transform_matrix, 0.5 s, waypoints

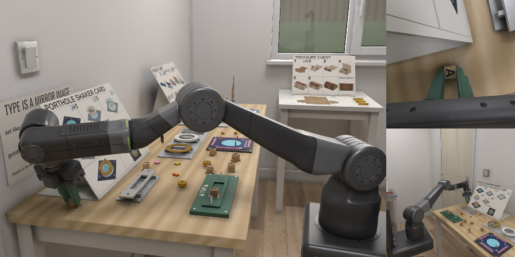R 756 224 27, -2 -35 -94, -100 7 0, 19. Base. Camera 179 961 452, 30 -92 -26, -95 -31 -1
matrix: -0.061 -0.998 -0.022 0.756 -0.934 0.065 -0.352 0.224 0.353 -0.001 -0.936 0.027; gripper: 0.019
base: 0.000 0.000 0.000

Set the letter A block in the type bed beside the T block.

matrix: 0.143 -0.989 0.041 0.747 -0.923 -0.148 -0.356 0.222 0.358 0.013 -0.934 0.073; gripper: 0.011
